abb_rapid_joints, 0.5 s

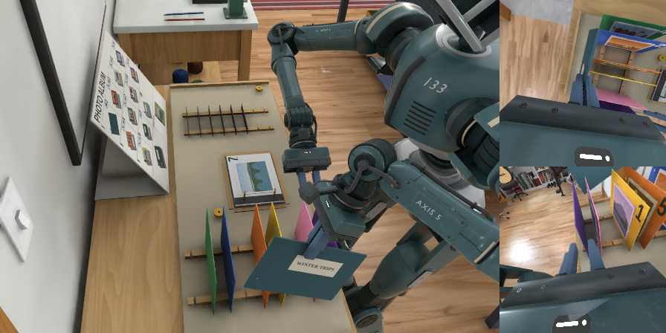R joints 68 41 -99 122 -115 15 -3, 340 60 108, 8 90 -42, 100 -8 1, 20. L joints 99 66 -85 123 78 -91 -131, 447 283 235, 39 9 -92, -9 -99 -14, 3. Torso joints 420. Base. Camera 698 691 884, -21 -69 -70, -97 25 5
T_ROB_R: MoveAbsJ [67.9,41.2,-98.8,121.8,-114.7,14.8,-2.8], vmax, fine, tool0;
T_ROB_R: g_MoveTo 20.4;
T_ROB_L: MoveAbsJ [98.7,66.0,-85.4,123.0,77.8,-90.6,-130.6], vmax, fine, tool0;
T_ROB_L: g_MoveTo 3.4;
Set_torso [419.8];
Set_base [0.0,0.0,0.0];

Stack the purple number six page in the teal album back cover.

T_ROB_R: MoveAbsJ [62.0,34.6,-94.4,117.2,-121.0,18.1,0.7], vmax, fine, tool0;
T_ROB_L: g_MoveTo 0.5;
